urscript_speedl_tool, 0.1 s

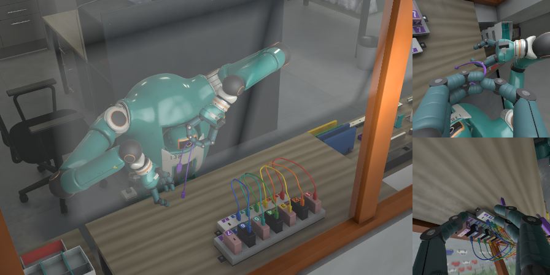R -171 1052 1234, 40 90 15, 13 -22 97, 46, tips 0 -32 146, 12 31 146, -12 31 147. L -77 901 1315, -59 71 -38, -74 -67 -10, 0, tips 0 7 129, 12 -4 130, -12 -4 130. Base. Camera 1233, -2 55 83, 100 4 0

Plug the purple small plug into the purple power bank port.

speedl(in_tool([-0.029, 0.021, 0.018, 0.00, 0.00, 0.00]), a=5) # right
rq_move(163) # right
set_thumb([0.000, 0.000, 0.000]) # right
set_index([0.000, 0.000, 0.000]) # right
set_middle([0.000, 0.000, 0.000]) # right
speedl(in_tool([-0.007, -0.027, -0.027, 0.00, 0.00, 0.00]), a=5) # left
rq_move(255) # left
set_thumb([0.000, 0.000, 0.000]) # left
set_index([0.000, 0.000, 0.000]) # left
set_middle([0.000, 0.000, 0.000]) # left
set_base([0.000, 0.000, 0.00])
